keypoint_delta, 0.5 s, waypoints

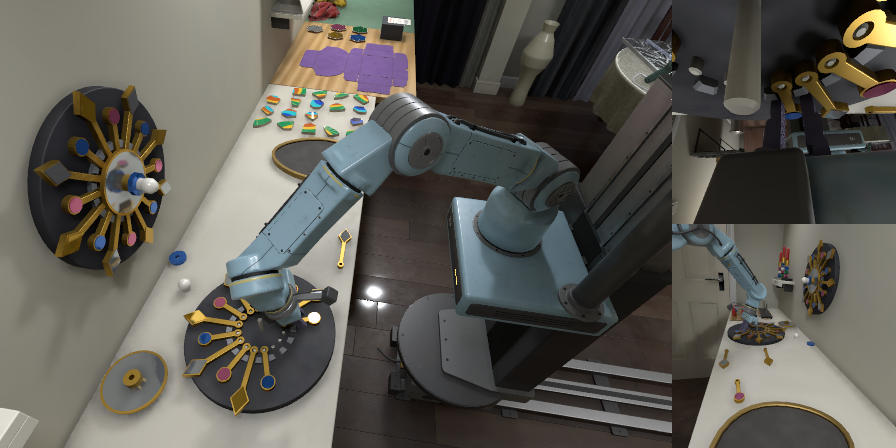R -33 682 359, 37 93 8, -23 1 97, 17. Base. Camera 1514, 4 73 68, 100 -6 0

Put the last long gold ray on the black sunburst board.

R501483505500500495495501503 B500500500
